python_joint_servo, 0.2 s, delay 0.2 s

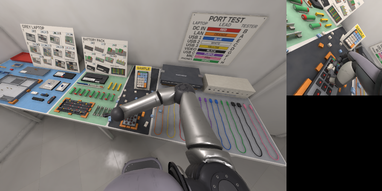R joints 89 16 72 112 -130 -92 122, 435 51 38, 0 1 -100, 94 -35 0, 6, tips 15 25 91, 15 50 92, 5 37 56, -8 35 50. Torso joints 742. Base. Head -8 52. Camera 125 -11 608, 61 -9 -79, -14 -99 0
arm.servo_j([1.549, 0.272, 1.261, 1.948, -2.275, -1.614, 2.131])
arm.gripper.move(0.006)
arm.move_thumb(0.015, 0.025, 0.091)
arm.move_index(0.015, 0.050, 0.092)
arm.move_middle(0.005, 0.037, 0.056)
arm.move_ring(-0.008, 0.035, 0.050)
torso.move(0.742)
base.move(0.000, 0.000, 0.000)
head.move(-0.140, 0.909)

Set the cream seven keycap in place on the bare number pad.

arm.servo_j([1.546, 0.273, 1.242, 1.944, -2.291, -1.588, 2.106])
arm.gripper.move(0.000)
arm.move_thumb(0.015, 0.028, 0.090)
arm.move_index(0.016, 0.047, 0.091)
